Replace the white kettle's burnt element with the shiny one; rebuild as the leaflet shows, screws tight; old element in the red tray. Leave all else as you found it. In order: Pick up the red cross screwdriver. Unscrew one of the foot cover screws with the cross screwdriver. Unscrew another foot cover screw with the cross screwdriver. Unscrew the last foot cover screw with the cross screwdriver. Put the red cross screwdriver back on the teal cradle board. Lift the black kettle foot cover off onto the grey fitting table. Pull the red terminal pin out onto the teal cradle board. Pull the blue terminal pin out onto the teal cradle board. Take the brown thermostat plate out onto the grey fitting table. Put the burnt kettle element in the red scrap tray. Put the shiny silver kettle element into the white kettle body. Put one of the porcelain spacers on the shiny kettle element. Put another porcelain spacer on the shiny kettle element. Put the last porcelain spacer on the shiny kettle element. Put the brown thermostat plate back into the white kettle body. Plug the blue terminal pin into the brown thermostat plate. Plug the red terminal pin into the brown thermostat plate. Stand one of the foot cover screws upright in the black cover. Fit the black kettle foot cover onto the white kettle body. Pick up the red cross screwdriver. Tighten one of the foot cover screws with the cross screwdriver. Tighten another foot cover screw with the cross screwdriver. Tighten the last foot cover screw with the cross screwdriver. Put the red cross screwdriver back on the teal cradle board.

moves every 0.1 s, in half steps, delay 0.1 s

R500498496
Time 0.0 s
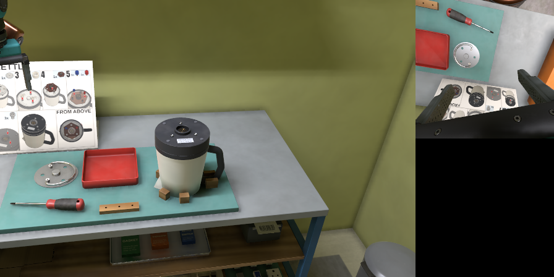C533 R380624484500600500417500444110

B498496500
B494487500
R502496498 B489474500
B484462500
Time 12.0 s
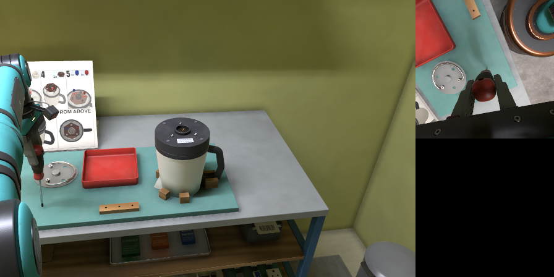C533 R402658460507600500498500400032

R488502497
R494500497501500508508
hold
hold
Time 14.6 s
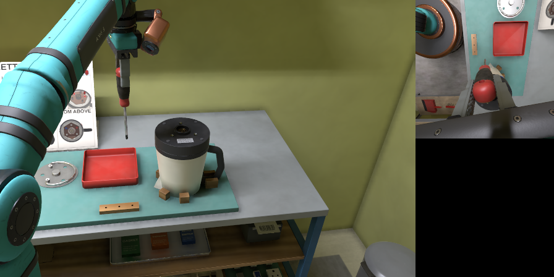C533 R462606476500600500481500598031

R608472524500628500500
R602480523498620500500
R588486520498604500500
R573490516500584498500
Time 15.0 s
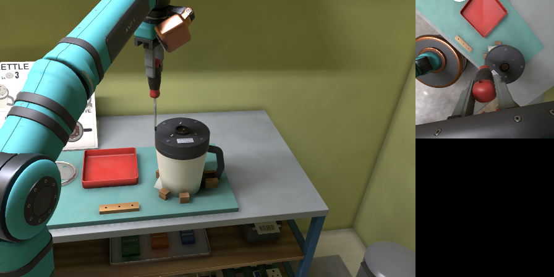C533 R478602480499600500544500590031

R551494510500560498500
R534494504500538498500
R518496502500520500500
hold
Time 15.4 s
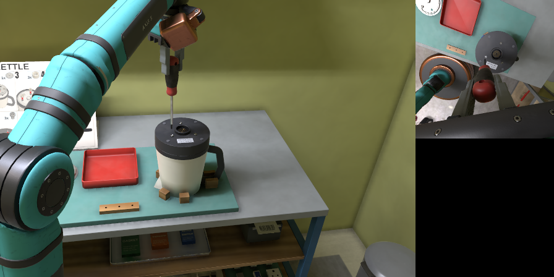C533 R487602483500600500572500569031

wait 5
R498498496
hold
hold
hold
R496510500
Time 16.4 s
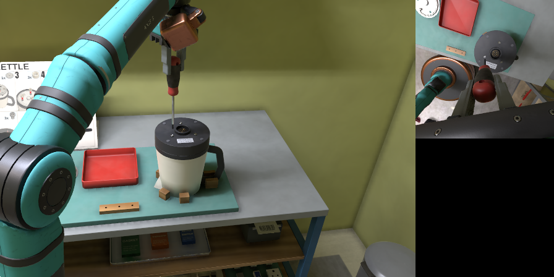C533 R488602483500600500574500568031

R496522502
R496530502
R498526500500492500500
R498516496500454500500
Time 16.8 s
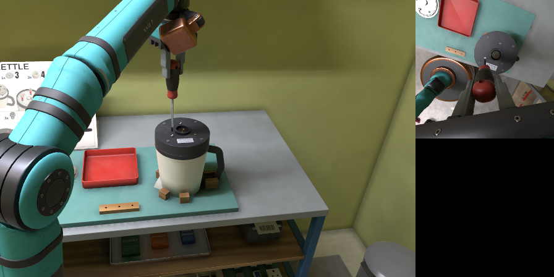C533 R487606483500600500574500568031

R498506496500412500500
R499500494502380500500
R498498496502370500500
R499496494502366500500
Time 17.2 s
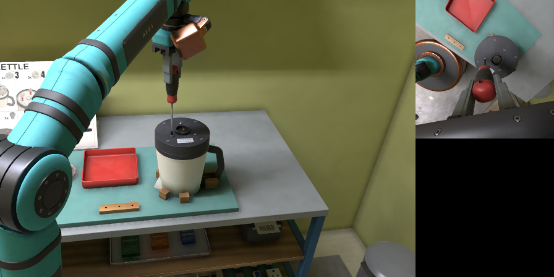C533 R487608483500600500530500595031

R498496496500364498500
R500496496500364500500
R501498494500364500500
R501498494502366500500
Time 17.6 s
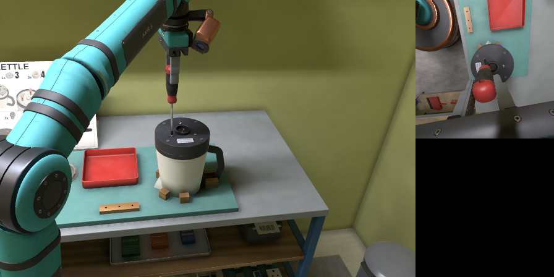C533 R487607483500600500461500592031

R501496494502366500500
R500496496502366500500
R502496498502364500500
R502496498502364500500
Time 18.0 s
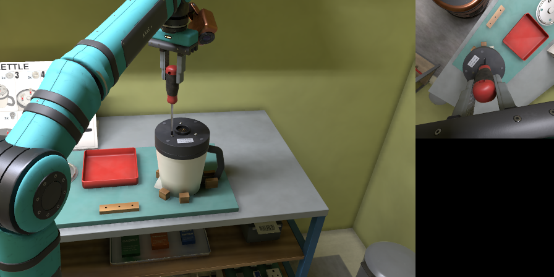C533 R487607483500600500406500535031

R502498498502364502500
R500498498502364500500
R500498498502364500500
R500498498502364500500
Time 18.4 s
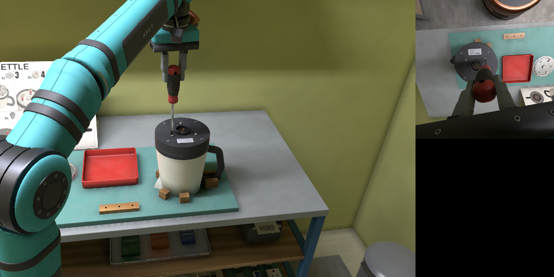C533 R488607483501600500415501447031

R500498500500364502500
R500498500500364502500
R498498500500364502500
R498496498500366502500
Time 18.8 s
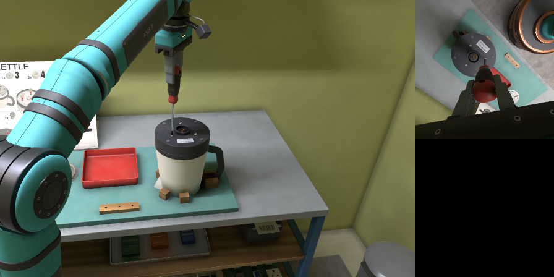C533 R488607483501600500481500402031

R498496498500372502500
R498488498500410502500
R498480498502460500500
R500480498500530500500
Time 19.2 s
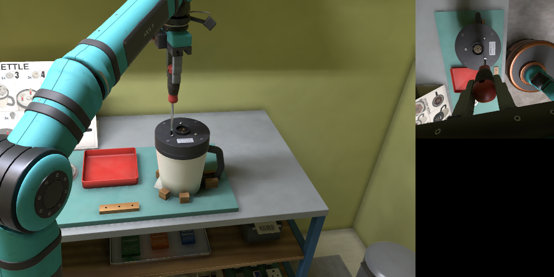C533 R488607483500600500543500410031

R500488496500584500500
R500496496500620500500
R501498494500632500500
R499496494500634500500
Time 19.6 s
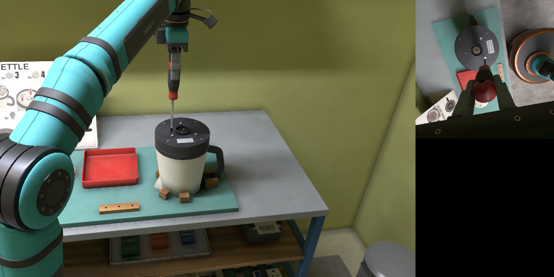C533 R488605483500600500510500400031

R499496494500634500500
R499496494500634500500
R499496494502634498500
R496496496502634498500
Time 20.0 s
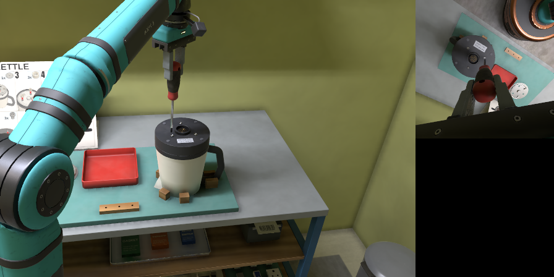C533 R488605483500600500435500424031

R496498496500636498500
R496498496500636500500
R498498498500636500500
R498496498500634500500
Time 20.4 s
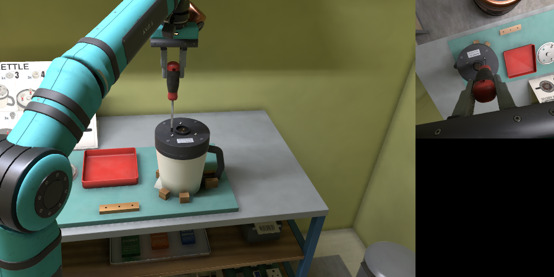C533 R487605483500600500400500495031

R496496498500636500500
R496496498500636500500
R498496498500636500500
R498496498500634500500
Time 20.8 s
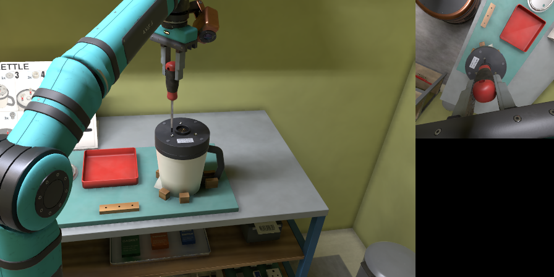C533 R487605483500600500428500570031

R498498498500636500500
R498498500500636500500
R500496500500636500500
R500496500500636500500
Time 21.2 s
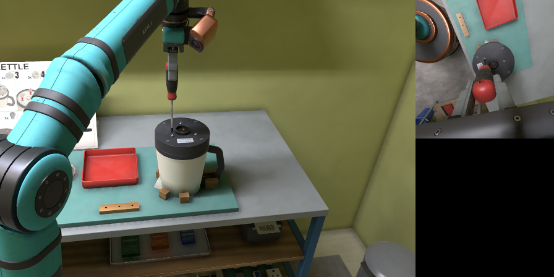C533 R487605483500600500501500600031

R500496498500636500500
R500498498500636500500
R500498498500632502500
R500504498500598502500
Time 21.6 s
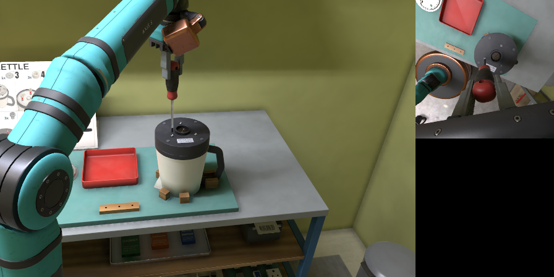C533 R487605483501600500574499567031

R500512498
R500514496500484500500
R498508496500424500500
R498500496500386500500
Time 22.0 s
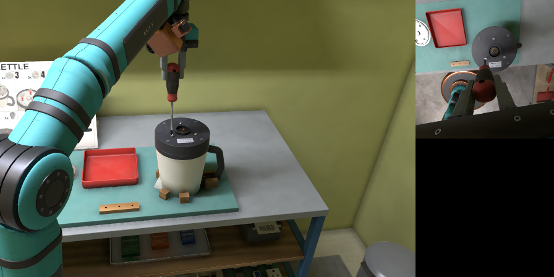C533 R487607484500600500594500535031

R498496496500370500500
R499496494500366500500
R499498494502366498500
R499498494502366498500
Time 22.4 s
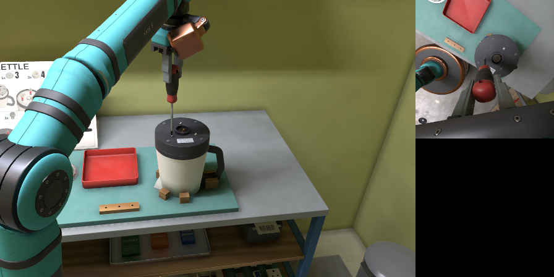C533 R487607483500600499547501588031

R499496494502366500500
R500496496500364500500
R500496496500364500500
R500496496500364500500
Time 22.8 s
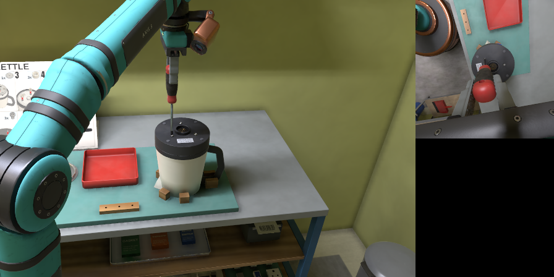C533 R487607483500600500469500595031

R501496494502366500500
R501496494502366500500
R502498496502364500500
R502496496500364500500
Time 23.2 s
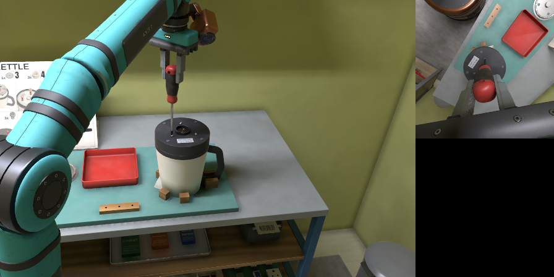C533 R487607483500600500410500543031

R502496498500364500500
R500496498500364500500
R500498498502364500500
R500498498500364502500
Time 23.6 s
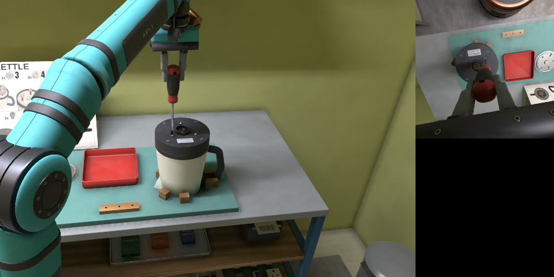C533 R488607483501600500411500454031

R500498498500364502500
R500498498500364502500
R500496498500364502500
R498496498500366502500
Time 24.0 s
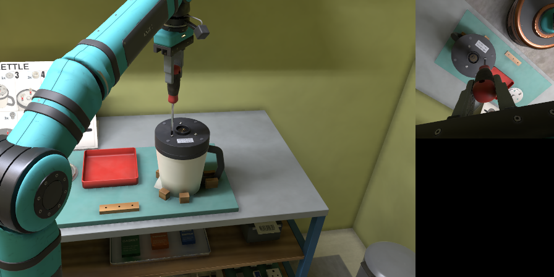C533 R488607483500600500463500407031

R498496500500366500500
R498498500500394500500
R500498498500436500500
R500498498
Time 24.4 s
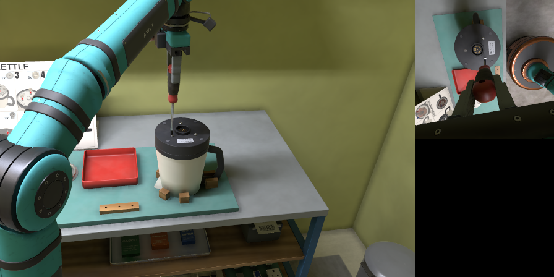C533 R488607483500600500544500410031

hold
R498496498500498500500
hold
hold
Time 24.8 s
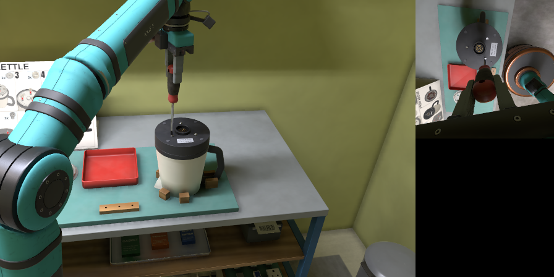C533 R488607483500600500549500413031

R500488496
R500480496500508500500
R500480496500544500500
R498488496500588500500
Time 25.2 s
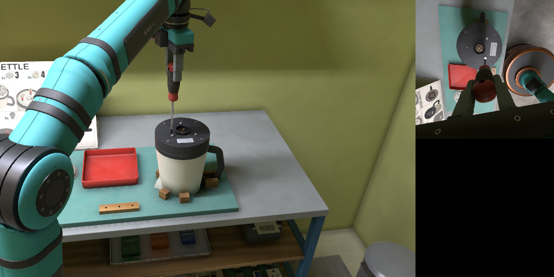C533 R488605483500600500543500410031

R499494494500620500500
R499498494502632500500
R501498494502634500500
R501496494502634500500
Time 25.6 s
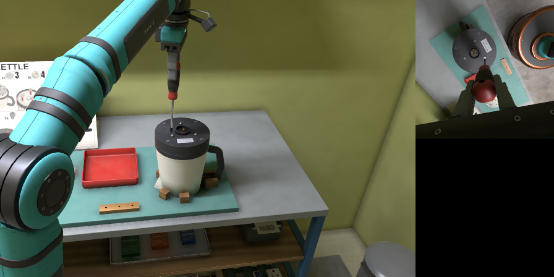C533 R488605483500600500470500405031

R499496494500634500500
R498496496500636498500
R496498496500636498500
R496498496500636498500
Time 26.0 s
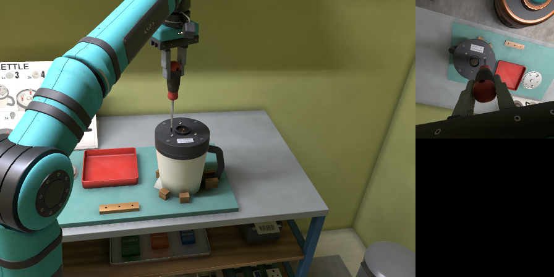C533 R488605483500600500410500456031

R496496496500634500500
R498496496500634500500
R498496498500636500500
R498496498500636500500
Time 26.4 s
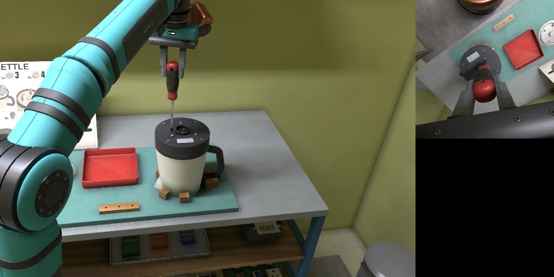C533 R487605483500600500406500535031

R496496498500636498500
R496498498500636498500
R498498498500636500500
R498498500500636500500
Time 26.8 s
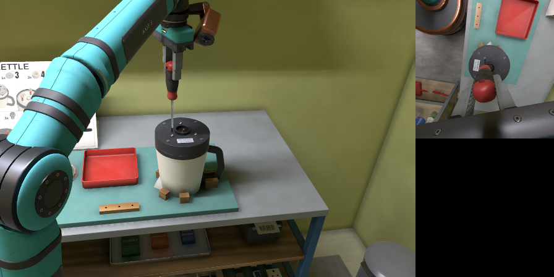C533 R487605483501600500452500588031

R500496500500636500500
R498496500500634500500
R500496498500634500500
R500496498500636500500
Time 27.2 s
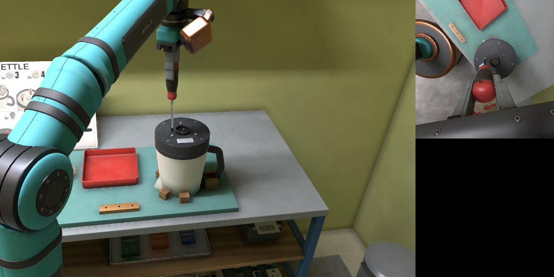C533 R487605483500600500531500595031

R500498498500636500500
R500498498500634500500
R500504498500598502500
R500512498
